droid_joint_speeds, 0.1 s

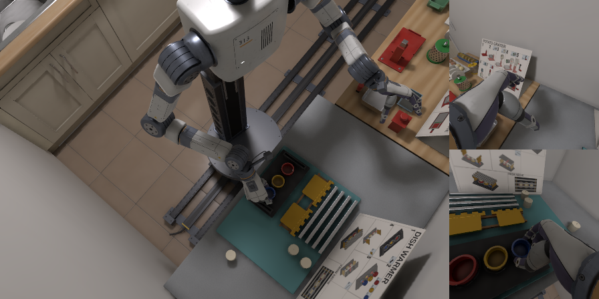R joints -15 24 -19 114 -5 -54 67, 430 -190 50, 17 34 -93, 89 -45 0, 28, tips 15 17 124, 15 74 125, 6 44 63, -10 42 56, -22 42 51. L joints 6 30 -16 127 -11 -85 98, 534 287 260, 59 -20 -78, -45 -89 -11, 96, tips 15 12 123, 21 -106 124, 4 -106 125, -13 -107 122, -28 -104 102. Torso joints 896. Base. Camera 650 -416 1421, -32 14 -94, 61 79 -9

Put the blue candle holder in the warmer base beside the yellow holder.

[-0.11, 0.07, 0.08, -0.05, 0.13, 0.33, 0.07, 0.88, 0.000, 0.000, 0.000, 0.000, 0.000, 0.000, 0.000, 0.000, 0.000, 0.000, 0.000, 0.000, 0.000, 0.000, 0.000, 0.00, 0.00, 0.00, 0.01, -0.01, -0.01, 0.00, 0.00, 0.000, 0.000, 0.000, 0.000, 0.000, 0.000, 0.000, 0.000, 0.000, 0.000, 0.000, 0.000, 0.000, 0.000, 0.000, 0.000, 0.000, 0.000, 0.00]
